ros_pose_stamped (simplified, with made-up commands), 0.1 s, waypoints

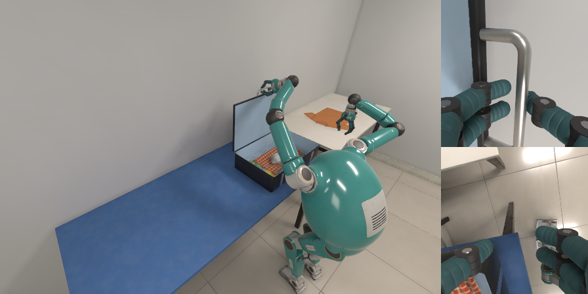R 296 -456 252, 0 0 -100, -100 0 0, 41, tips 0 -30 145, 12 28 146, -12 29 147. L 674 -7 526, 89 14 -43, 43 7 90, 8, tips 0 14 146, 12 -11 147, -12 -11 146. Base. Camera -397 954 1011, 72 -41 -56, -51 -86 -1
right_pose: {position: {x: 0.2965, y: -0.4561, z: 0.2521}, orientation: {x: 0.708, y: -0.707, z: -0.002, w: 0.001}}
right_gripper: {position: 0.0407}
right_thumb: {thumb_x: 0.0000, thumb_y: -0.0295, thumb_z: 0.1453}
right_index: {index_x: 0.0115, index_y: 0.0278, index_z: 0.1464}
right_middle: {middle_x: -0.0115, middle_y: 0.0286, middle_z: 0.1472}
left_pose: {position: {x: 0.6743, y: -0.0071, z: 0.5259}, orientation: {x: 0.551, y: 0.643, z: 0.403, w: 0.347}}
left_gripper: {position: 0.0081}
left_thumb: {thumb_x: 0.0000, thumb_y: 0.0138, thumb_z: 0.1460}
left_index: {index_x: 0.0115, index_y: -0.0114, index_z: 0.1467}
left_middle: {middle_x: -0.0115, middle_y: -0.0114, middle_z: 0.1463}
base: {forward: 0.0000, left: 0.0000, turn_left: 0.000}

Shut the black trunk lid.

right_pose: {position: {x: 0.2970, y: -0.4562, z: 0.2513}, orientation: {x: 0.711, y: -0.704, z: -0.001, w: 0.003}}
right_thumb: {thumb_x: 0.0000, thumb_y: -0.0299, thumb_z: 0.1454}
right_index: {index_x: 0.0115, index_y: 0.0280, index_z: 0.1463}
right_middle: {middle_x: -0.0115, middle_y: 0.0291, middle_z: 0.1474}
left_pose: {position: {x: 0.6332, y: -0.0177, z: 0.5259}, orientation: {x: 0.552, y: 0.645, z: 0.401, w: 0.345}}
left_gripper: {position: 0.0056}
left_thumb: {thumb_x: 0.0000, thumb_y: 0.0101, thumb_z: 0.1445}
left_index: {index_x: 0.0115, index_y: -0.0111, index_z: 0.1461}
left_middle: {middle_x: -0.0115, middle_y: -0.0117, middle_z: 0.1464}
base: {forward: 0.0000, left: -0.0002, turn_left: 0.000}
